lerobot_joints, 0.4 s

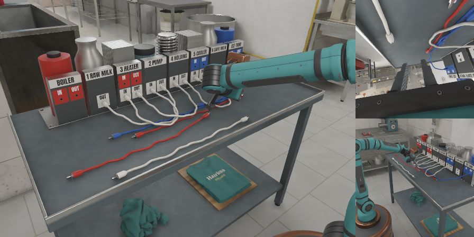R joints -39 -5 116 -55 76 108, 580 193 106, 52 -61 -60, 77 64 2, 28. Camera -300 641 568, 84 -21 -51, -23 -97 2
{"j1.pos": -39.2, "j2.pos": -5.3, "j3.pos": 116.4, "j4.pos": -55.4, "j5.pos": 76.4, "j6.pos": 107.7, "grip.pos": 26}

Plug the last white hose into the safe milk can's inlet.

{"j1.pos": -39.6, "j2.pos": -4.1, "j3.pos": 117.3, "j4.pos": -50.0, "j5.pos": 86.8, "j6.pos": 117.4, "grip.pos": 26}
